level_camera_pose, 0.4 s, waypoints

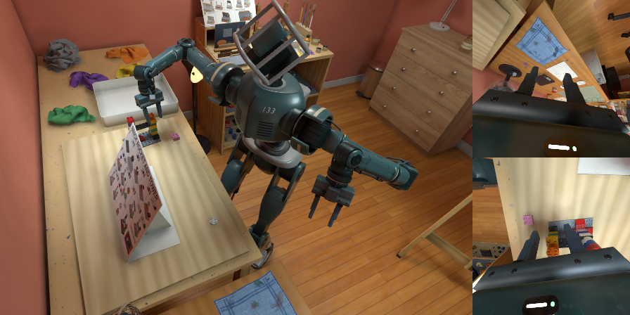R -307 863 1090, 12 99 -12, -76 2 -65, 49. L 312 754 514, -21 88 -42, 90 0 -44, 50. Base. Camera 1037, 5 71 71, 100 -7 0
R423716523512599488424502435049 L578688379479588458590500456050 B500500500

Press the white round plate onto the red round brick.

R442716490511599496439504421049
